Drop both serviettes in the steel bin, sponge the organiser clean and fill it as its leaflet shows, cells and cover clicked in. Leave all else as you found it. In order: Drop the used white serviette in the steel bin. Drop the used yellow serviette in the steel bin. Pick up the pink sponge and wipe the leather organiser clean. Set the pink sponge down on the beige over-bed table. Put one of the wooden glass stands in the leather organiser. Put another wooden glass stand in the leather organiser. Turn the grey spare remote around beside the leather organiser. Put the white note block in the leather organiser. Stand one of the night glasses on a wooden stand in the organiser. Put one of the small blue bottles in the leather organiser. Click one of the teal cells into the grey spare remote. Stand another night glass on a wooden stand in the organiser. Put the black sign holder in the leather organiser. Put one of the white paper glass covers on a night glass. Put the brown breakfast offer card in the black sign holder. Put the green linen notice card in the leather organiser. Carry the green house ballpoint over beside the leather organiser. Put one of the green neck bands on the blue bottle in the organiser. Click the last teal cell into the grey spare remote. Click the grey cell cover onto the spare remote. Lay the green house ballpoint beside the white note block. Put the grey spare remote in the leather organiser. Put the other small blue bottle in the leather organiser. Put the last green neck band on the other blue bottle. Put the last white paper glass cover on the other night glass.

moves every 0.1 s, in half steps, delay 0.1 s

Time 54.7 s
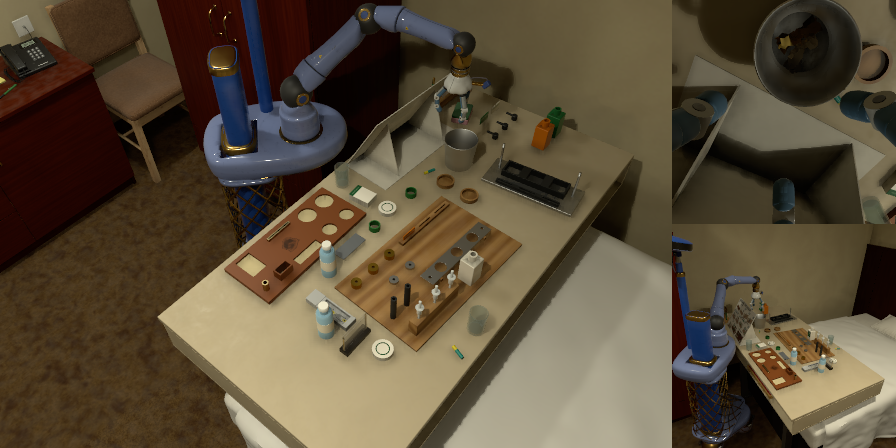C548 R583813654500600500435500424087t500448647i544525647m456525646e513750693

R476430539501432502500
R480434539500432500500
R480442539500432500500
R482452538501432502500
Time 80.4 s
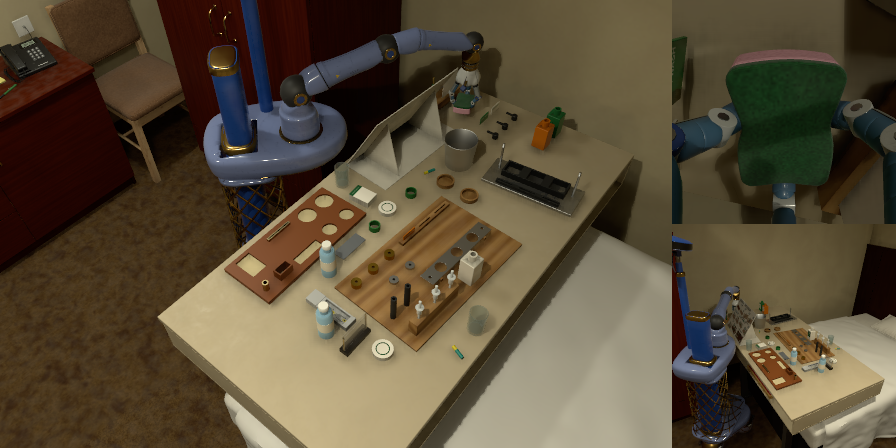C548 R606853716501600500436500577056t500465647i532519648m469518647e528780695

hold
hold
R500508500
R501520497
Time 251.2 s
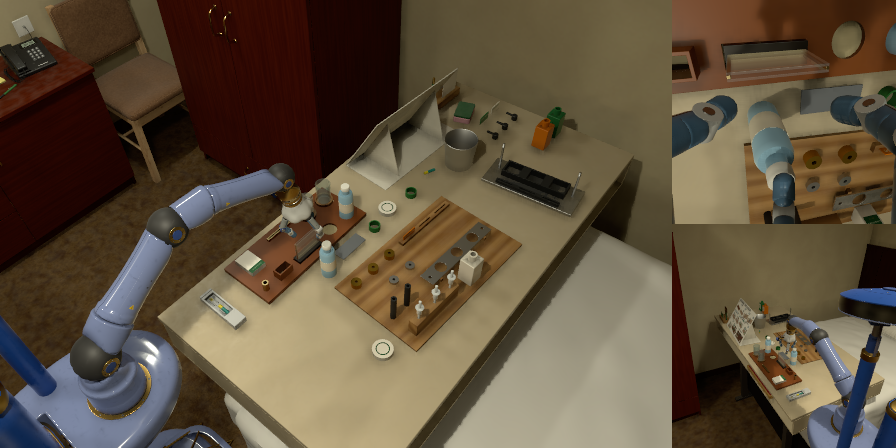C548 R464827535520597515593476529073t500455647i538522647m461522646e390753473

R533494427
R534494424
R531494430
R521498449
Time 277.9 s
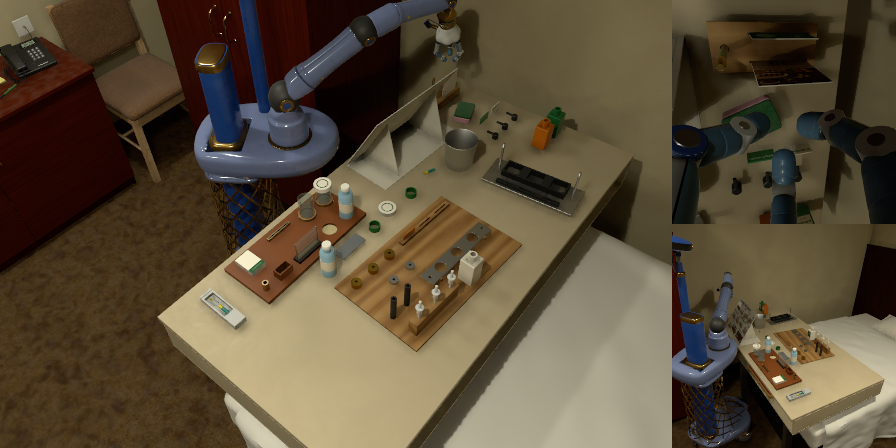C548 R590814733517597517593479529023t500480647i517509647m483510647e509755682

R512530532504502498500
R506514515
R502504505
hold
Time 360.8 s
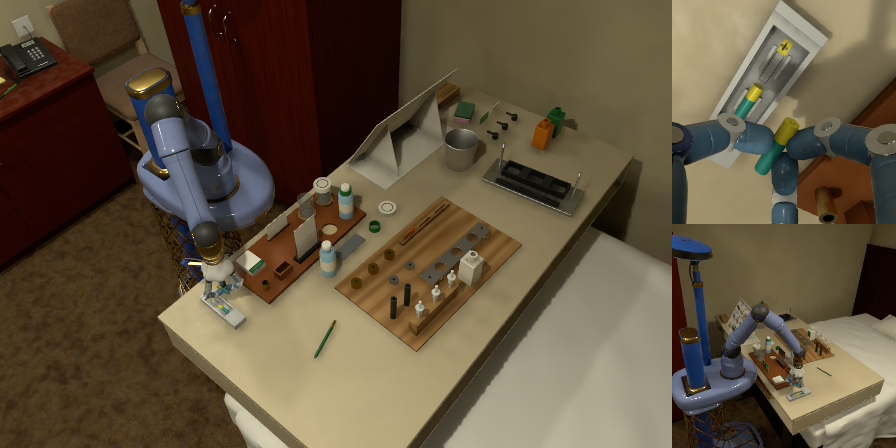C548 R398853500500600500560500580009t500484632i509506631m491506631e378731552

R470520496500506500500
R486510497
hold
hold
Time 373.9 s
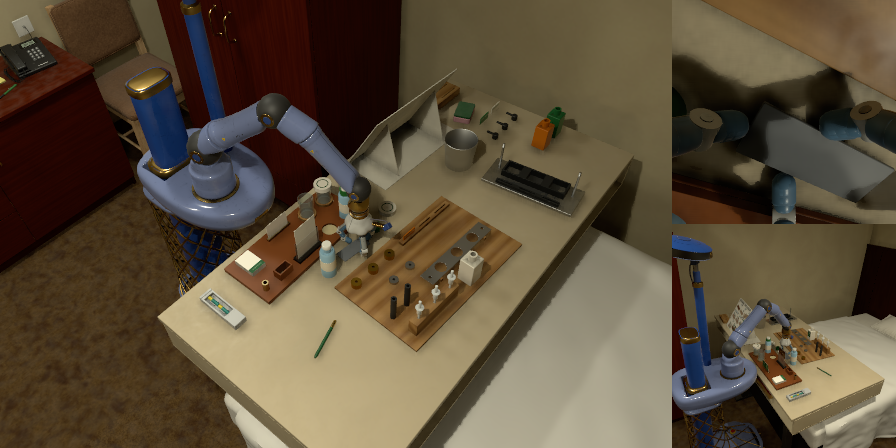C548 R500867551500600500425500434052t500466635i529517635m471517635e445749575

R500504500t500500499
Rt500499500i501501500m499501500
R500504500t500502497
hold
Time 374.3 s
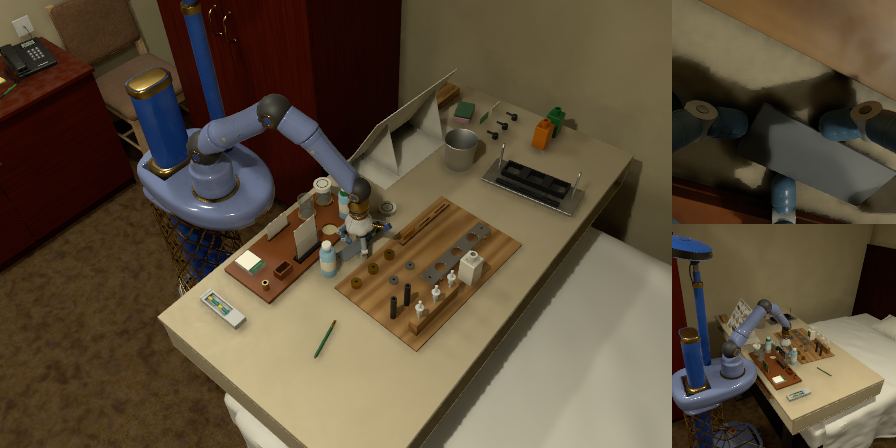C548 R500867551500600500425500433052t500465636i529517634m471517634e445750575

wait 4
R500502500
hold
R500502500
Ri499500500m501500500
Rt500503498i496498498m504498498
Rt500504498i495497498m505497498
R500502500t500502500i499500500m501500500
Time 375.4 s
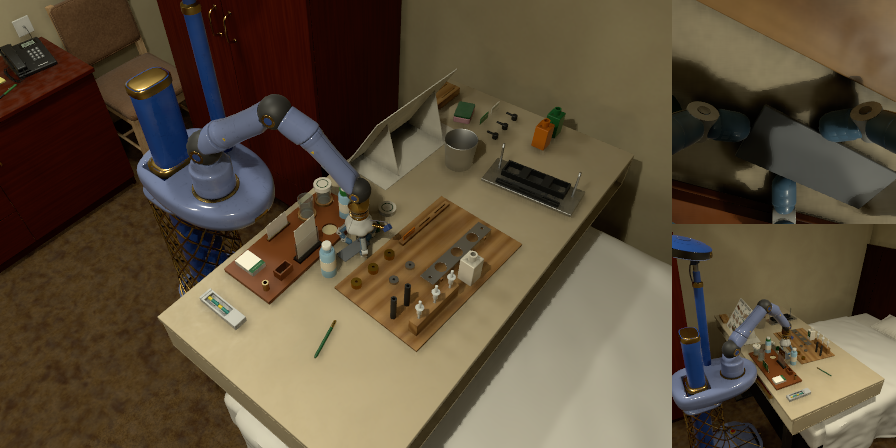C548 R500868551500600500425500433050t500468633i529517634m471517634e446750575

Ri497498500m503499500
R500502500t500502500i495497499m505497499
Ri495497498m505497498
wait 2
R500496500
R498490501
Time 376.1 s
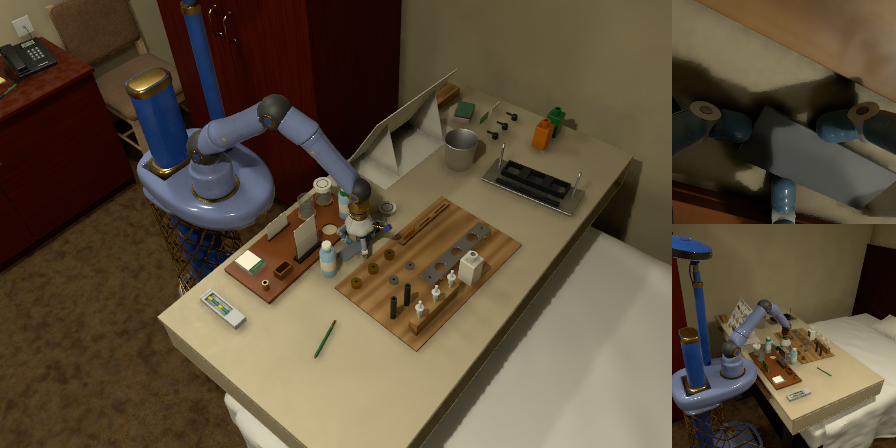C548 R500868551500600500425500433048t500468634i528516633m472516634e446750575

R497476499
R497464499500502500500
R497452497
R494442496500502500500
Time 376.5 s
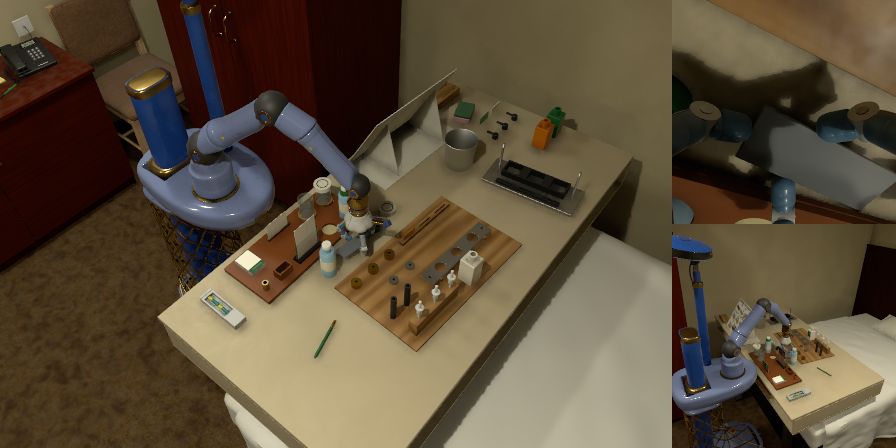C548 R500862551500600500425500434048t500468634i528515633m472516634e444747575

R491436495500504500500
R489436496501504502500
R491434493501504502500
R490434491500504500500
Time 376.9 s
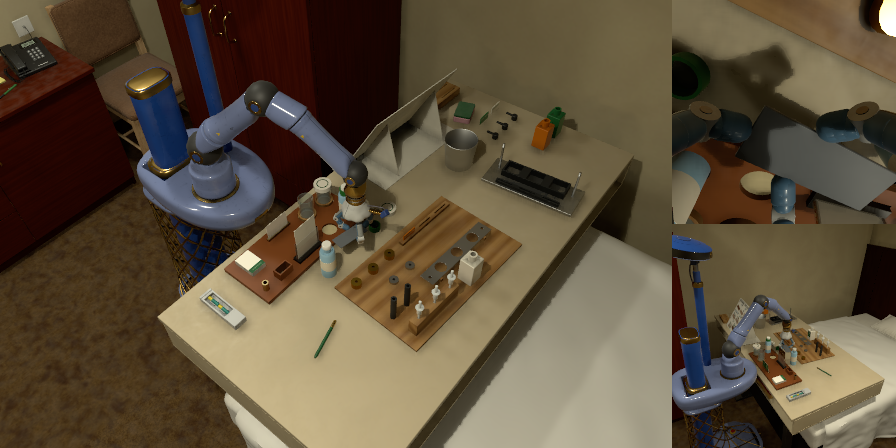C548 R498849550500600500423500436048t500468634i528515633m472516634e438741577

R485434491500506500500
R483438490501508502500
R477442486501510502500
R470450480499514503500
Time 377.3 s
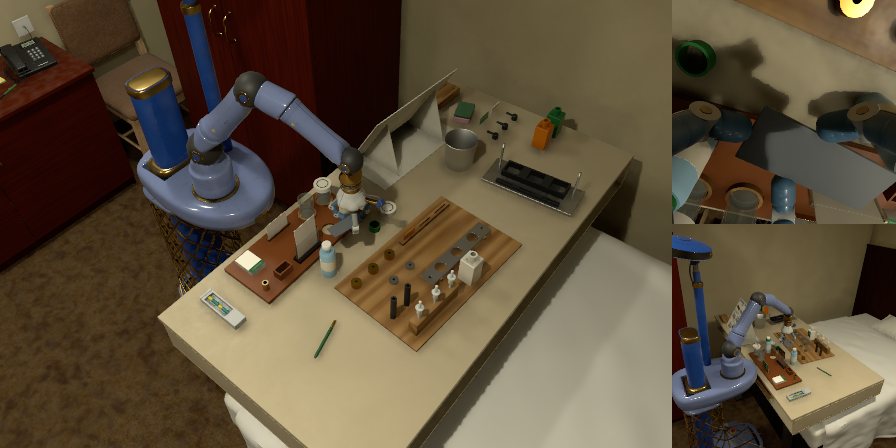C548 R495835548500600500420500440048t500468634i528515633m472516634e431734579

R458460475498518501500
R447470469500522500500
R432478460501528502500t500503499i495499499m505499499
R420484452501534502500
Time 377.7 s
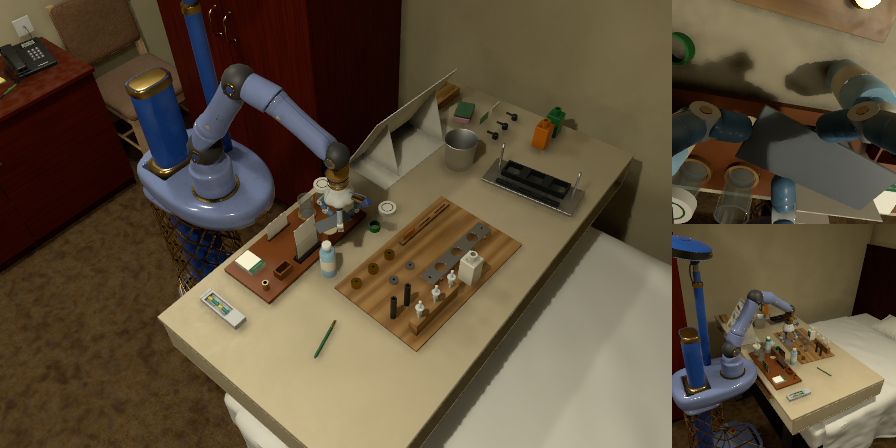C548 R485827542500600500412500452048t500468634i528515633m472516634e424729581

R411490445501540502500
R403496442501542502500
R400506441501542502500
R400514441498544501500
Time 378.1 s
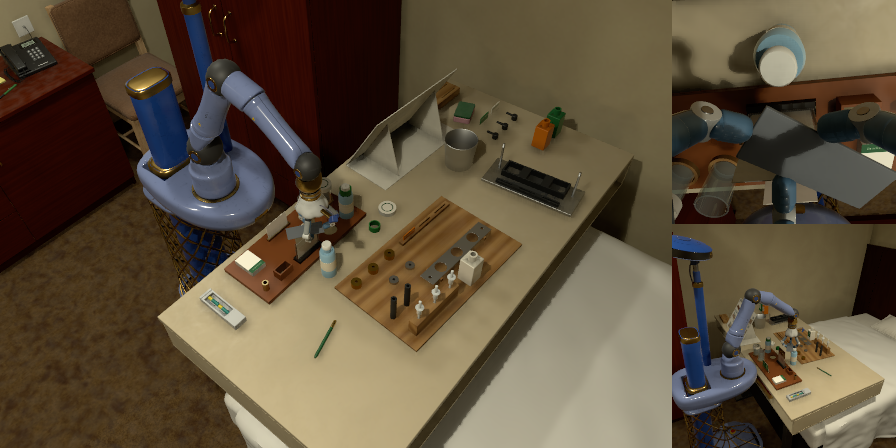C548 R465826530500600501402500480048t500469634i528516634m472516634e414725580

R400524441498544501500
R402534440501542502500
R405544441501540502500
R405548441499540503500
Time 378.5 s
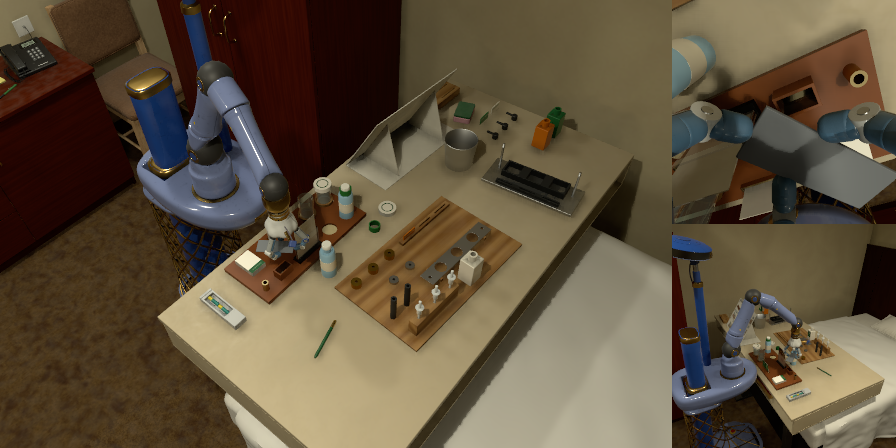C548 R444832518500600501401500512048t500469634i528516634m472516634e409723577

R406548445498540501500
R405548443498542501500
R405548443498540501500e492520447
R409546446498540501500e489524444
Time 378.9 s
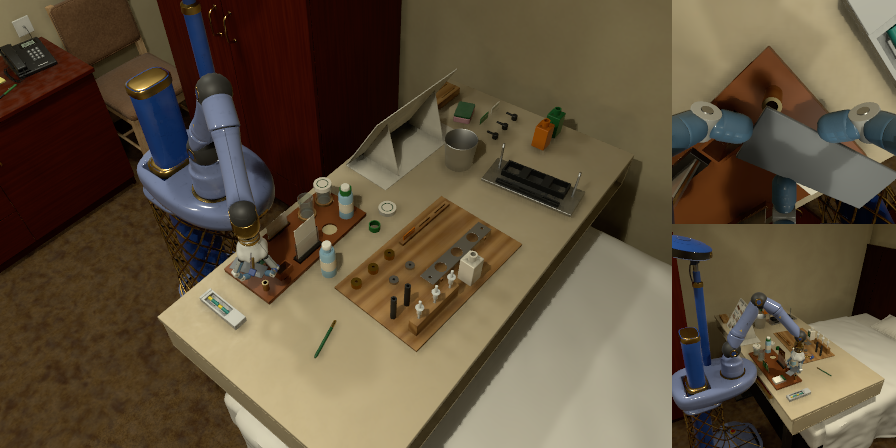C548 R423842506500600500409500542048t500469634i528516634m472516634e409727568

R417542451498536501500
R430534459500530500500
R450524470498520501500
R468516481498514501500
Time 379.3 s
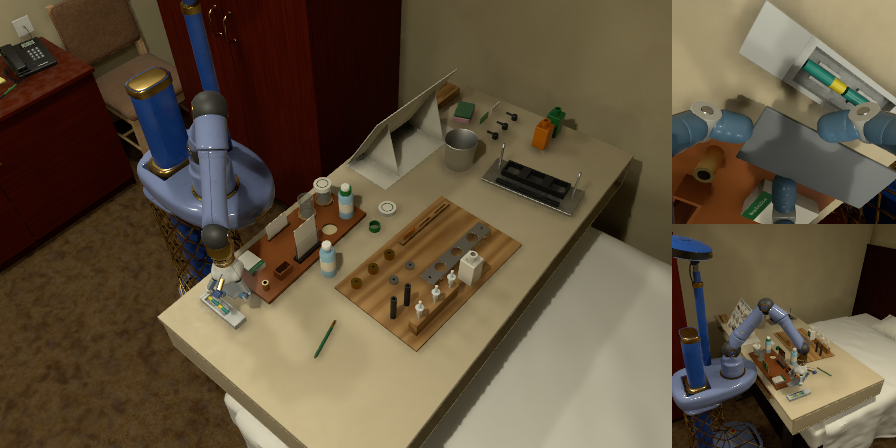C548 R406851496500600501422500563048t500469634i528516634m472516634e407732556

R486508493
hold
hold
hold
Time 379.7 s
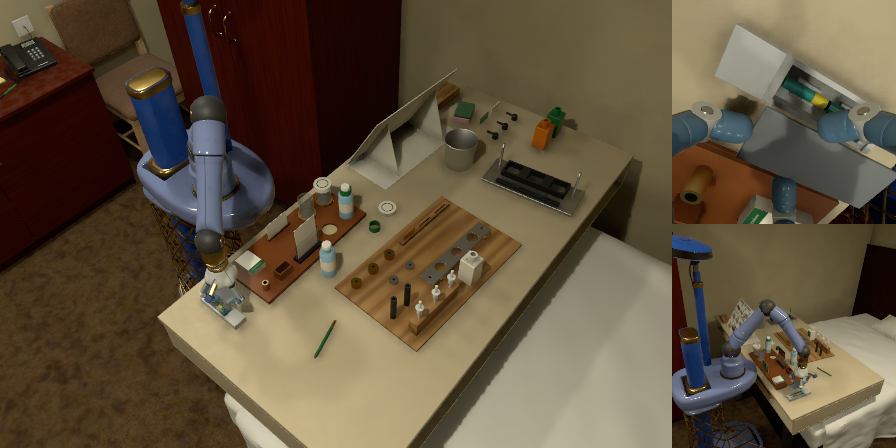C548 R403852495500600500425500566048t500469634i528516634m472516634e406734553

R495508493499500498500
R487518486498500496500
R481526482498500495500
R479528483497500493500
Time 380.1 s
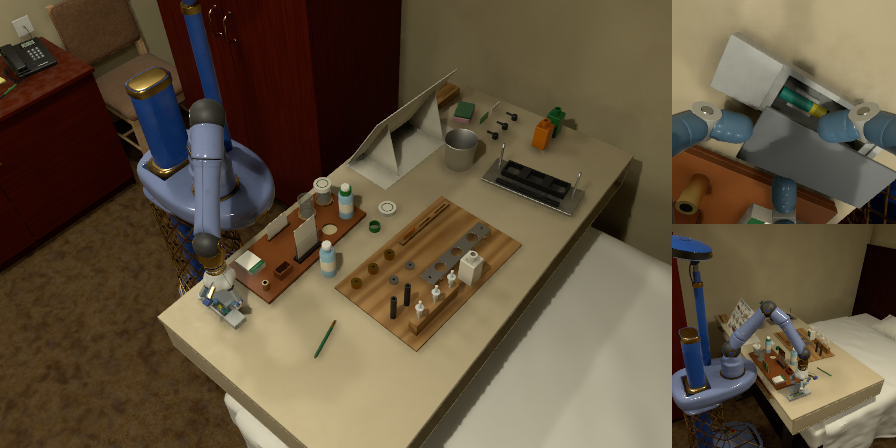C548 R402855493502600499425502566048t500469634i528516634m472516634e405735552

R485524487
R491520493498502496500
R499514498
R500510500
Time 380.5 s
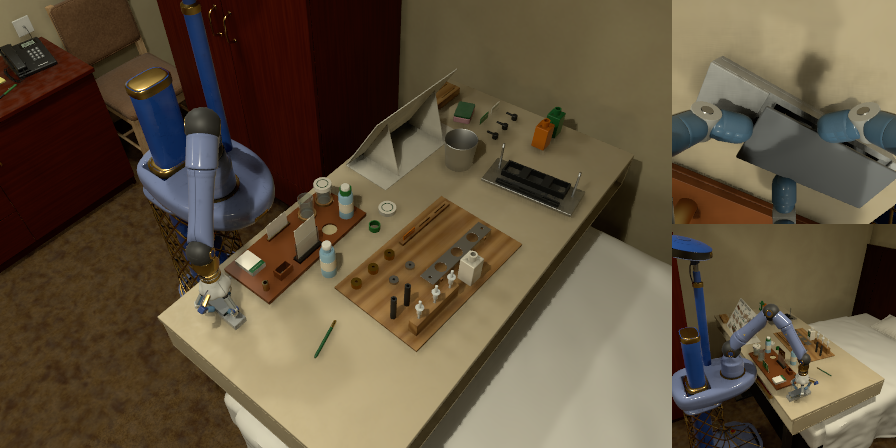C548 R399860490505600498425505566048t500469634i528516634m472516634e403738547

R500506500
hold
hold
hold
R500500500
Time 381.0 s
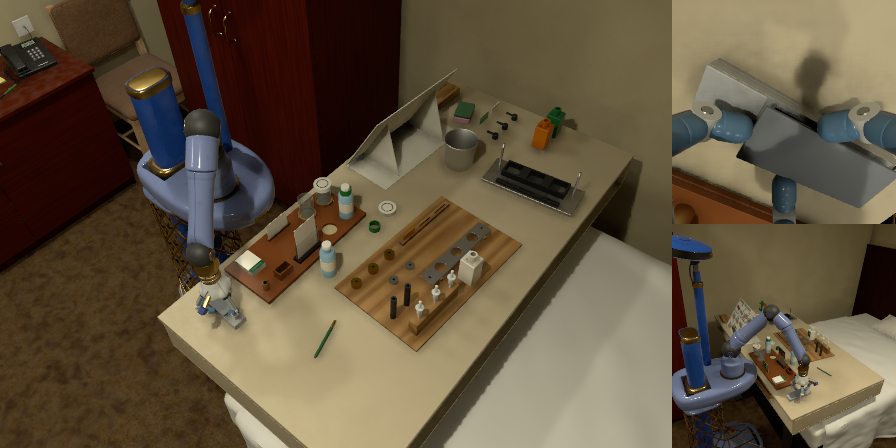C548 R399861490505600498425505566048t500469634i528516634m472516634e402738546

R500504500
R500508500
R501510502
R499508503
hold
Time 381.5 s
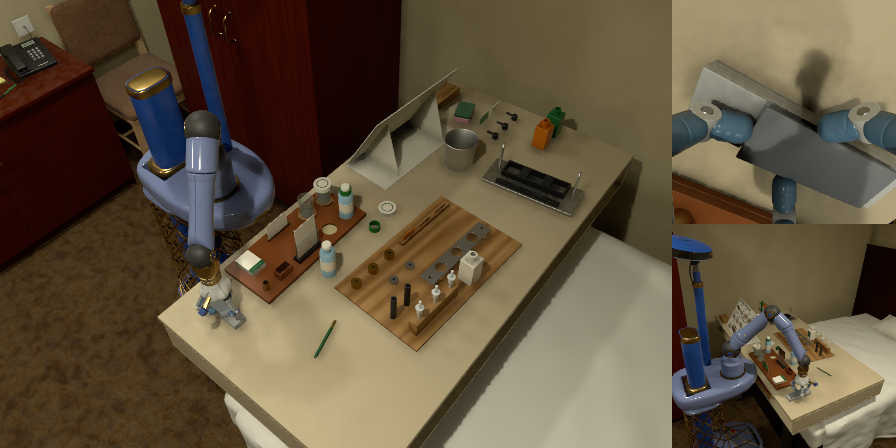C548 R399863490505600498425505566048t500469634i528516634m472516634e402739545

R500500500
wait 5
R500498500t500501500i495499499
R500496500i498500500m502499500
R500494500500498500500t500500501i500500501m500500501
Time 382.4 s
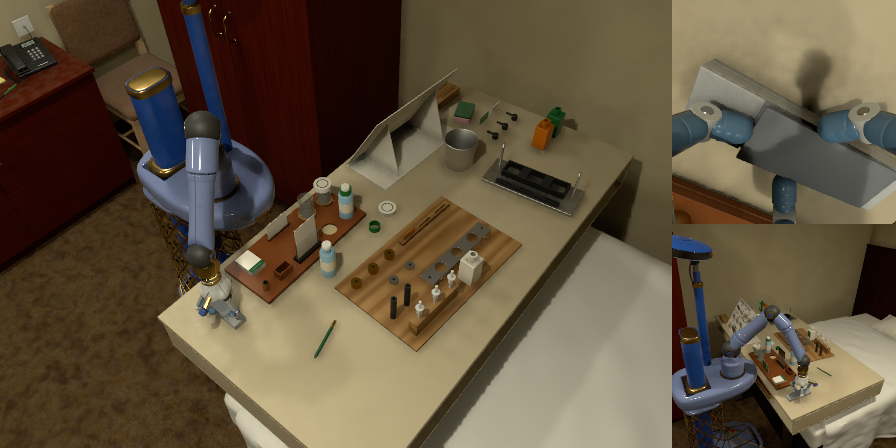C548 R399863491505600498425505566048t500469634i528517634m472516634e402739545

R500492500t500499501i501500502m499501502
R500486500t500498502i502501502m498501502
R500482500t500502499i496498498m504498498
R496484502t500509495i487492493m514492493
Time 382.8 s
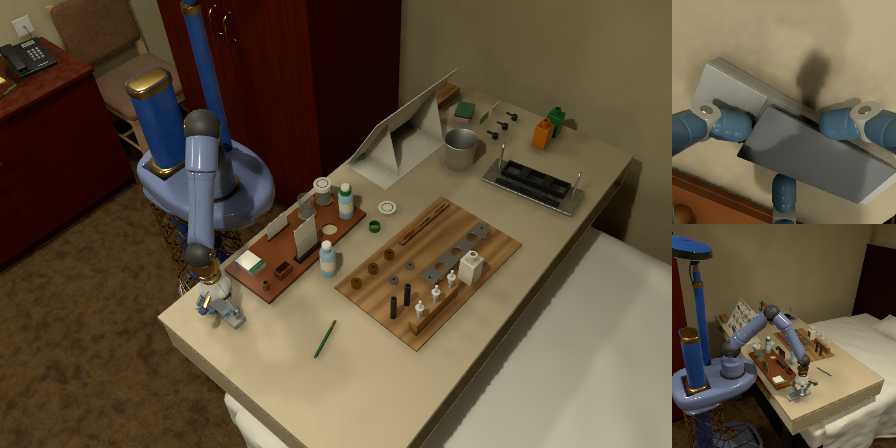C548 R399861490505600498425505566051t500468635i530517636m470518636e402738546

R495488502501500502500t500515491i479487487m522487487
R493494505t500498499i502501499m498501499
R494498507501500502500t500498502i504502502m495502502
R495500504t500501504i503502505m496502505
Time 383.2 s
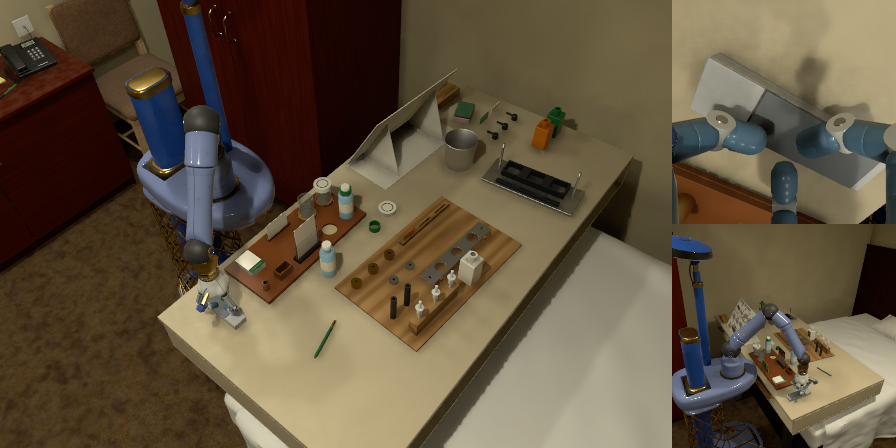C548 R398858491505600498425505566021t500478629i515509628m485509628e402737548

Rt500510498i492495497m509495497
Rt500502501i500500501m500500501
Rt500501500i499500500m501500500
R498500501t500498501i502501502m498501502
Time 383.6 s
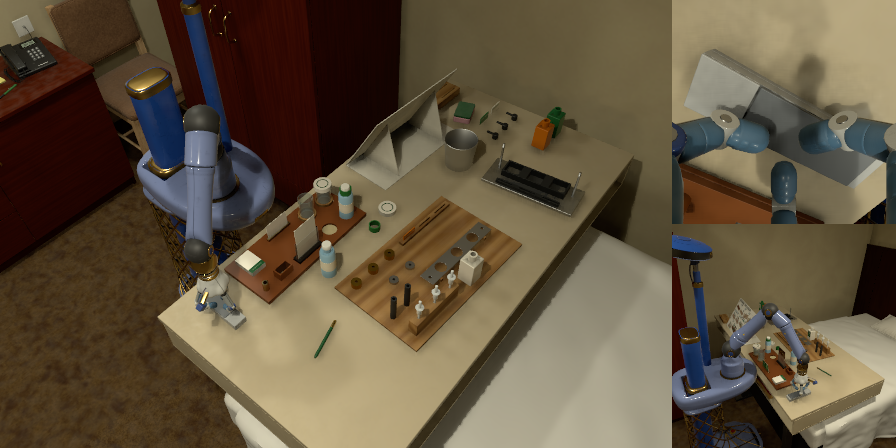C548 R398859492504600498425504566022t500481631i517509630m484509631e402736548

R497502503501502502500
R493502505
R491502508502500504500
R487502510
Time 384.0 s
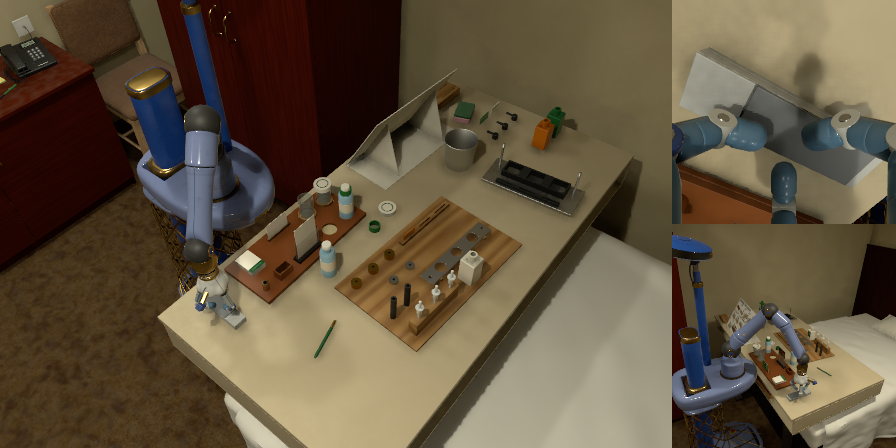C548 R397859492503600499425503566027t500479632i519511632m482511632e402737548

R489502509502500504500
R489502509
R491506508502500504500
R493510505
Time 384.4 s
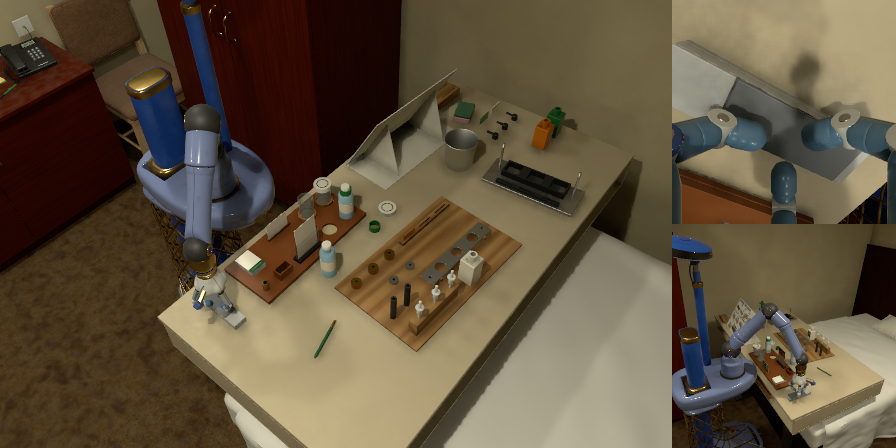C548 R394859494501600500425501566027t500479632i519511632m482511633e403736548

R496516502
R498518501
R500518500
R500516500
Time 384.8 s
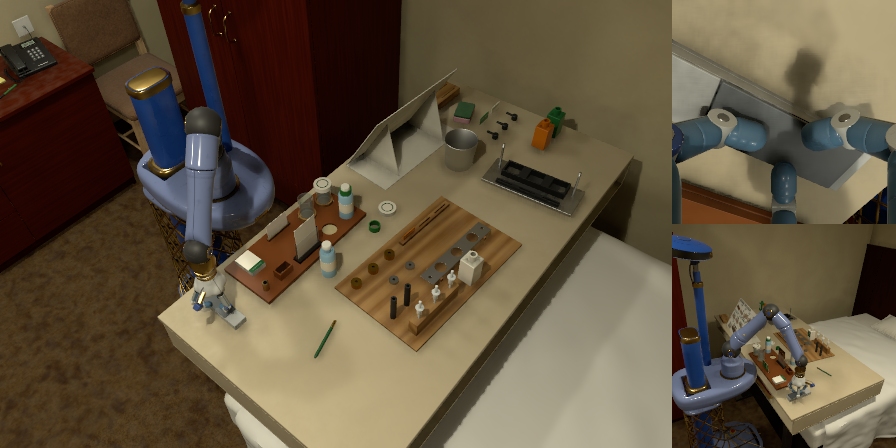C548 R393862495500600500425500566027t500479632i519511632m482511633e403738547

R500516500t500500501
R500516500
Ri499500502m500500502
hold
Rt500500502i499500503
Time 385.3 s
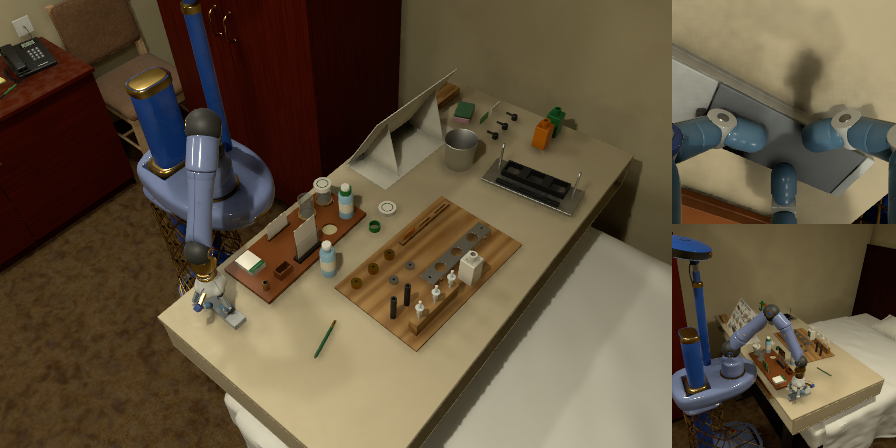C548 R393863495500600500425500566026t500479632i518511631m482510631e403738546

hold
R501508502m500500503
R501502502t500500503i500500503
R506490499500496500500
R514478498500488500500t500499501i501501502m499501501
R528468494500476500500t500499499i501501499
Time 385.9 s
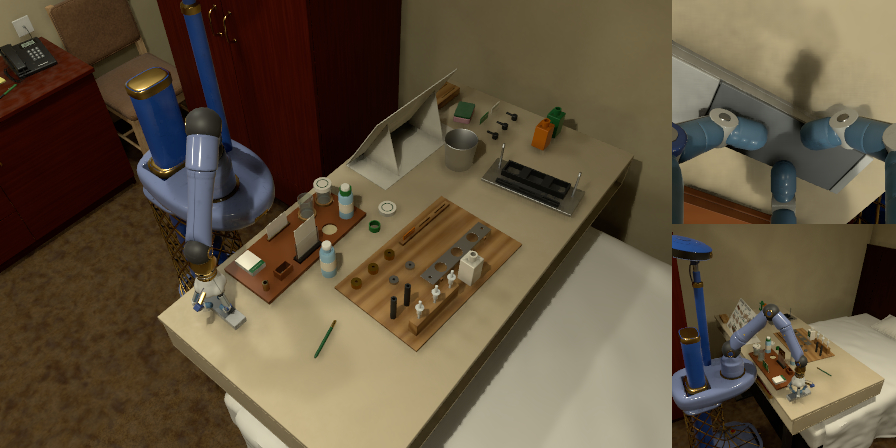C548 R394862495500600500424500566026t500479634i518510634m482510634e403738547

R544464490500464500500m499501499
R561466484500452500500m500500499
R575470482500442500500t500500499m500500499
R579474481500436500500
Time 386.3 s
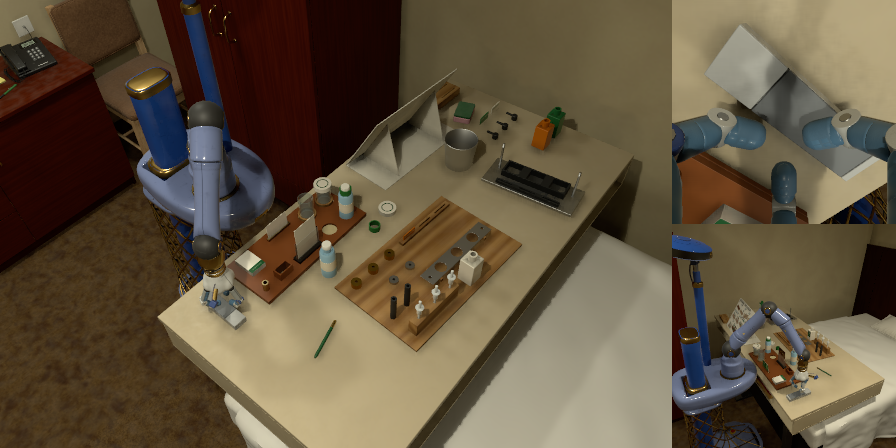C548 R403855493500600500410500544028t500478633i519511633m481511633e405735551

R581478480500434500500
R583482481501434497500
R583484481501434497500
R581488480499434498500
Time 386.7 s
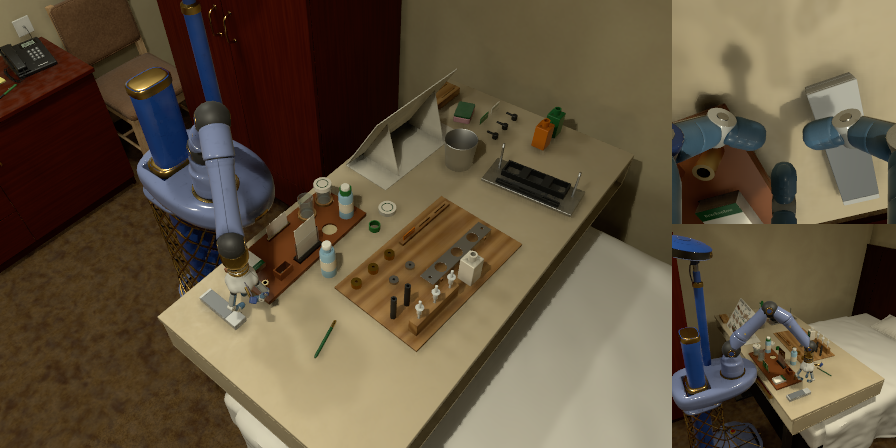C548 R420850488500600500400500497028t500478633i519511633m481511633e409737551

R581490480499434498500
R582492482500434500500
R582494482499434498500
R581498480499434498500
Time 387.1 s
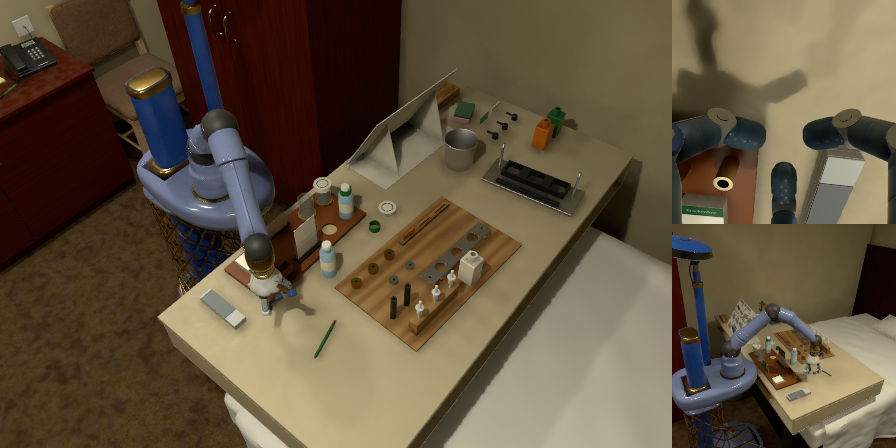C548 R438848484499600501414500450028t500478633i519511633m481511633e413741548

R581500480499434498500
R583504479499434498500
R581506480499436498500
R581510480499436498500
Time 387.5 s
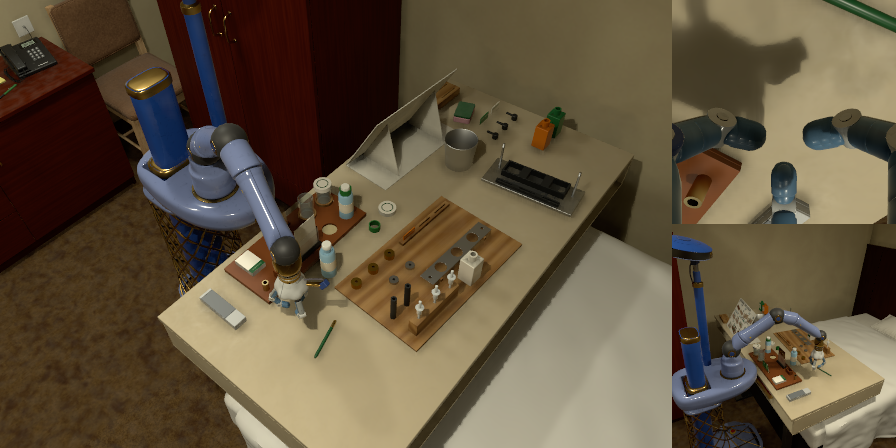C548 R455848480499600501448500414028t500478633i519511633m481511633e419750543

R579512481499436498500
R570512485499442498500
R557510486499454498500
R539508490499468498500
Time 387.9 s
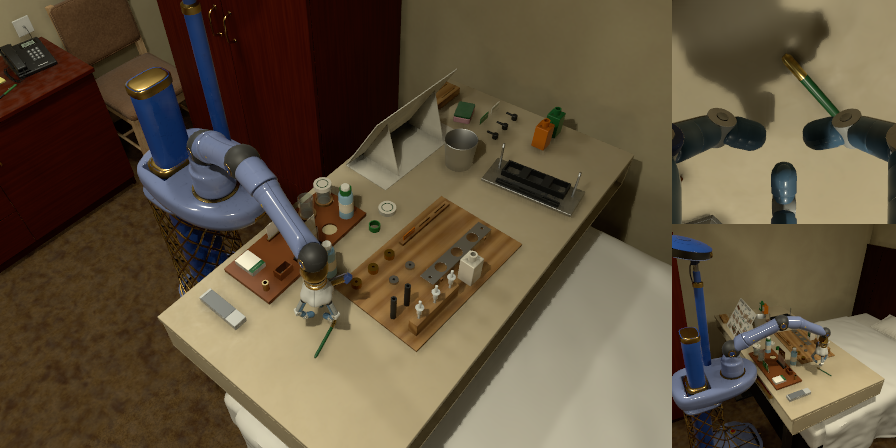C548 R472850476499600501492501400028t500478633i519511633m481511633e426763537

R524506494499480498500
R510502498
R504500498499498498500
hold
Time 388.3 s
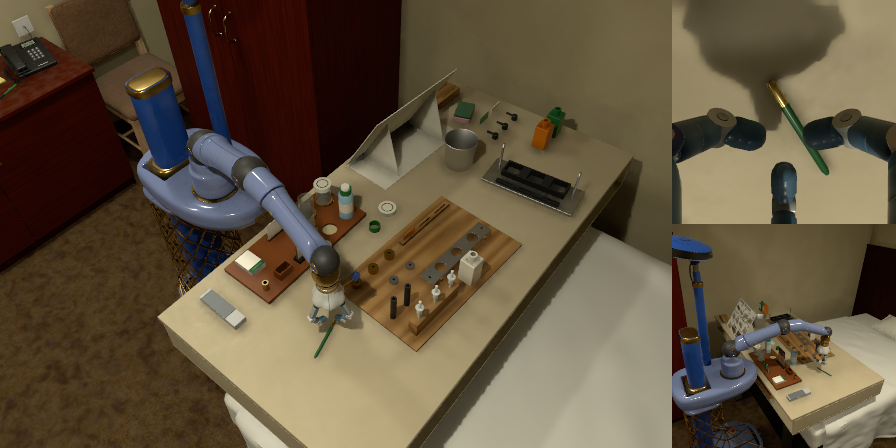C548 R478852474499600501509501400028t500478633i519511633m481511633e429771536

hold
R498508501
R497522503
R496540502
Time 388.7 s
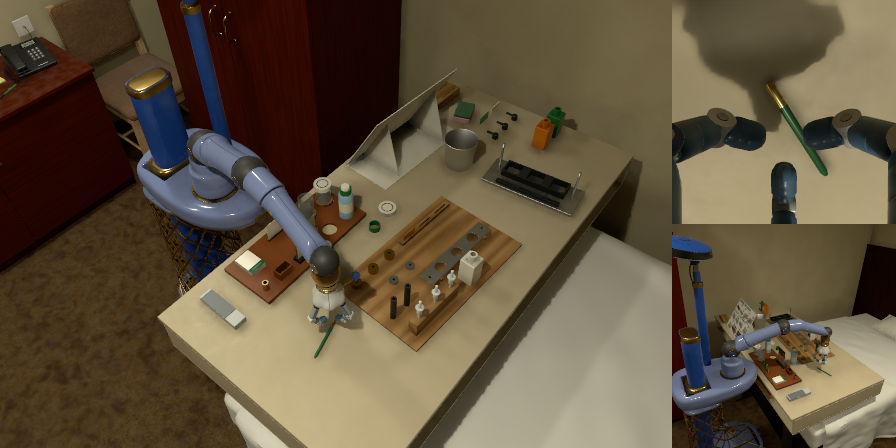C548 R478852474500600500509500400028t500478633i519511633m481511633e429770536

R495552502
R496554502
R499546503
R499532503
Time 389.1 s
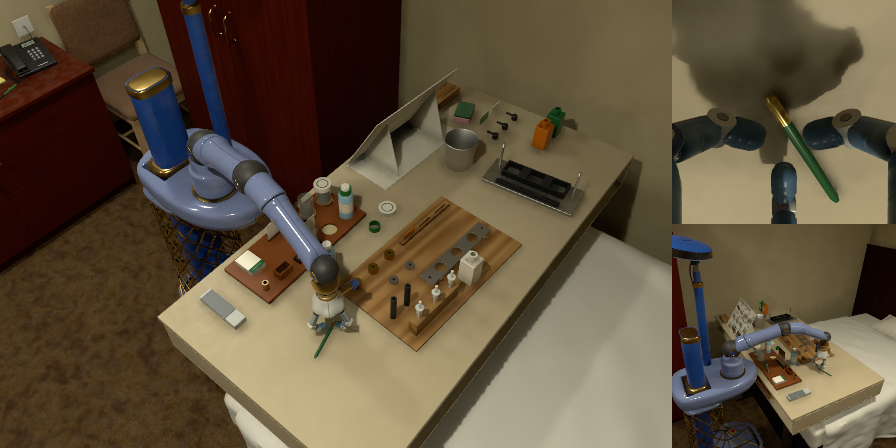C548 R477862475500600501509501400028t500478633i519511633m481511633e429774535

R500518500
hold
hold
hold
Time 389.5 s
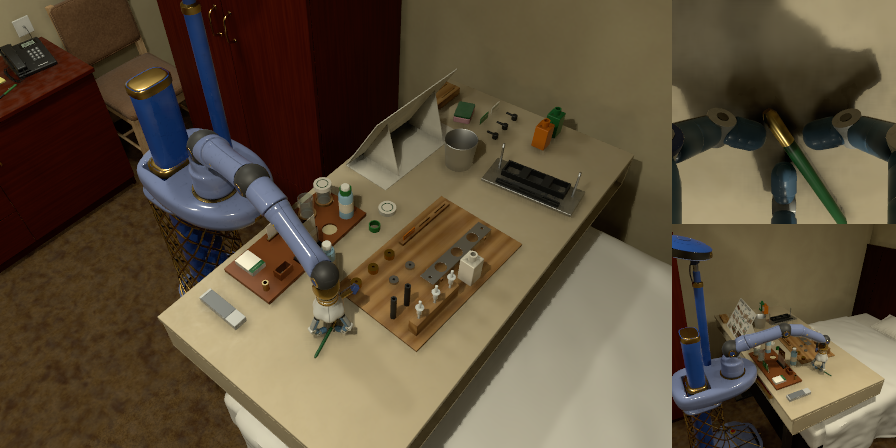C548 R477867475500600500509500400028t500478633i519511633m481511633e430776534

hold
R500500500
R500502500
R498504501
hold
R500502500
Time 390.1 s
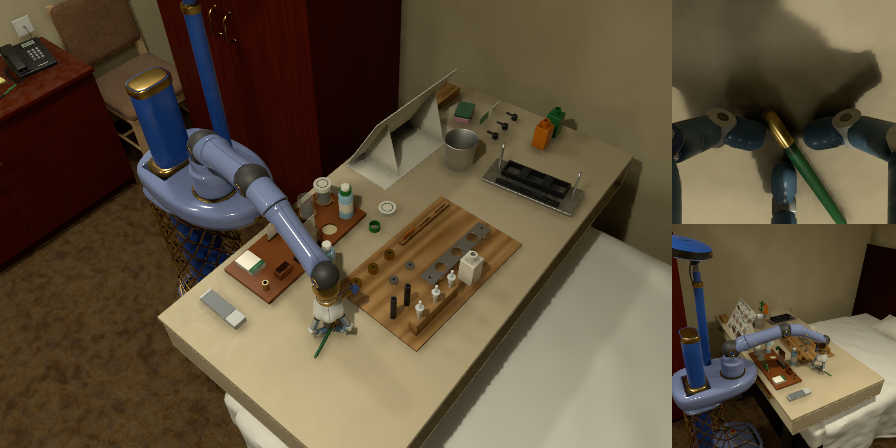C548 R477867475500600500509500400028t500478633i519511633m481511633e430776534

R500502500t500503500i497498500m503498500
R500502500t500505500i495497500m505497500
hold
Rt500504500i495497499m505497499
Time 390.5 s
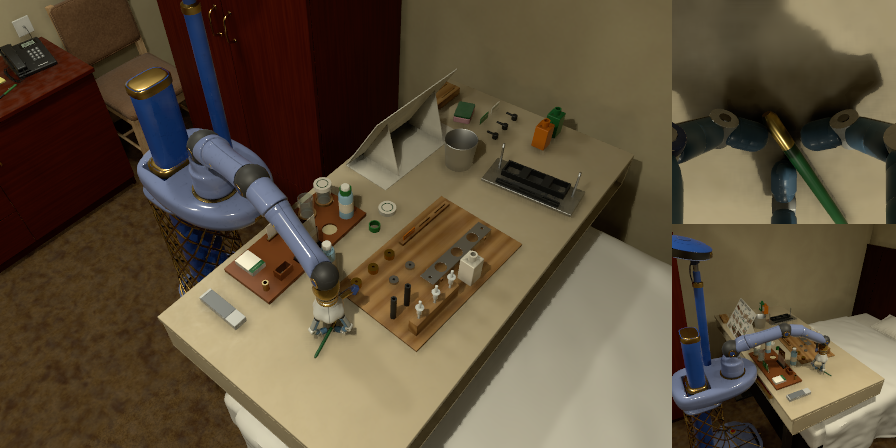C548 R477868475500600500509500400023t500481632i517510633m483510633e430776534

Rt500504500i495497499m505497499
Ri495497500m505497500
Rt500504500i500499500m504498500
Rt500505500i501500500m505498500
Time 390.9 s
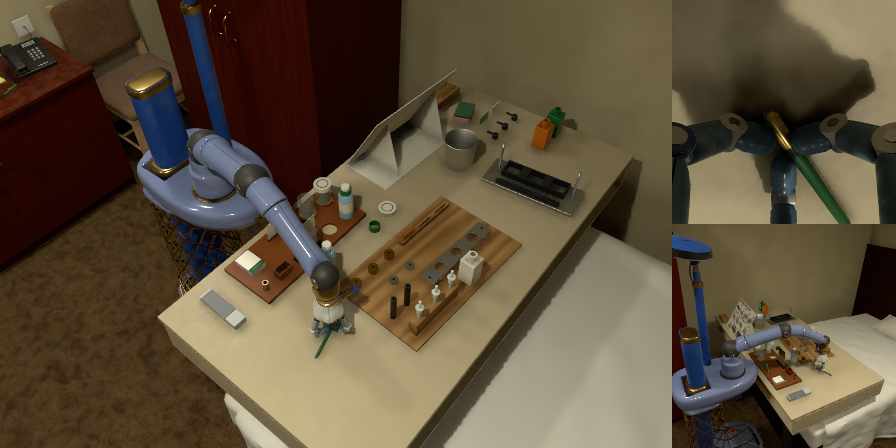C548 R477868475500600500509500400012t500485633i512507633m488506633e430776534

R500502500m505498499
Rt500505499m505498499
R500502500t500505499m505498499
R500502500t500505500
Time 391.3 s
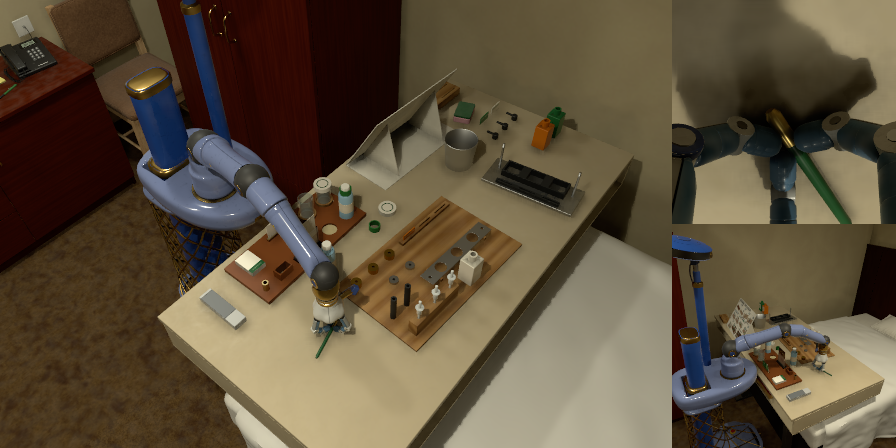C548 R477868475500600500509500400008t500490633i515508634m492504633e430776534

Rt500505500
Rt500501498i495498497m503499497
Rt500503496i493496495m506497495
Rt500504495i490495493m508496493
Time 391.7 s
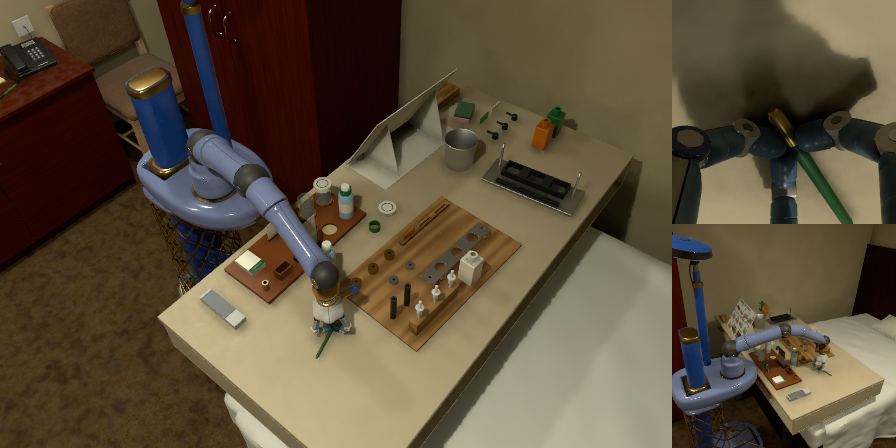C548 R477868475500600500509500400006t500493634i515509634m493504633e430776534

R500502500i491495494m508496494
Rt500504497i493496496m506497496
Rt500503498i494497497m505498497
R500502500
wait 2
Rt500504497i493496496m506497496
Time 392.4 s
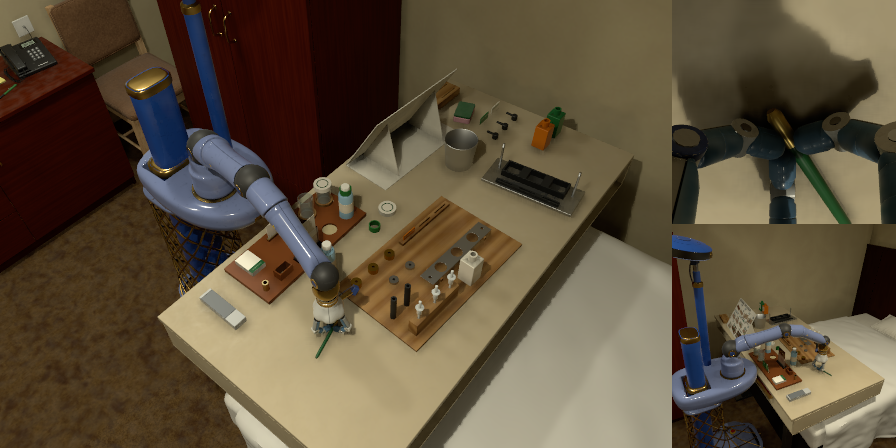C548 R477868475500600500509500400005t500492632i514508632m493503632e430777534

Ri492496496m507497495
Rt500505497
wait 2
R500496500
R498490501
R495478504500504496500t500504497i493496496m506498496
R488466507502508488500t500503498i494497497m505498497
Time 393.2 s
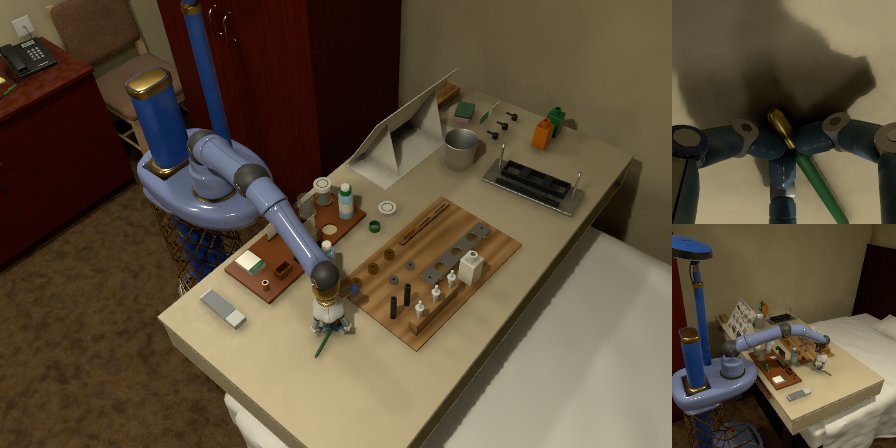C548 R477867475500600500509500400005t500492632i514508632m493503632e430776534

R476454515504514479500
R465448524506520469500m506498496
R451442532510528458500t500504497i493496496
R442442538513532451500i492495496m507497495
